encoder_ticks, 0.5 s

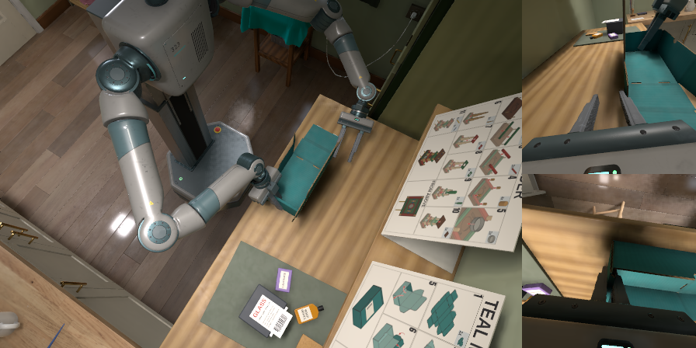R joints 70 45 -96 121 -142 77 -95, 594 -199 925, 47 -1 -88, 1 100 0, 8. L joints 61 38 -82 72 -45 42 -82, 707 98 930, 16 -85 -49, -98 -18 0, 49. Torso joints 825. Base. Camera 708 -496 2053, -20 30 -93, 85 52 -1
2839,2555,957,3423,433,2922,970,8,2737,2479,1116,2867,1535,2530,1110,49,825,0,0,2048

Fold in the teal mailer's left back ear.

2839,2554,956,3420,436,2922,967,0,2704,2402,1138,2847,1569,2593,1021,44,826,0,0,2049
